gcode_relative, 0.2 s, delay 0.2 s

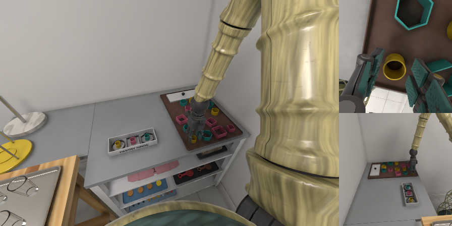R 511 -357 885, -2 0 -100, -10 -99 0, 48. Base. Head -24 41. Camera 127 -35 1479, 69 -31 -66, -41 -91 0

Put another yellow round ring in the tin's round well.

G91 G1 X-0.4 Y0.0 Z-0.2 A0.0 B0.0 C0.0 S29.9
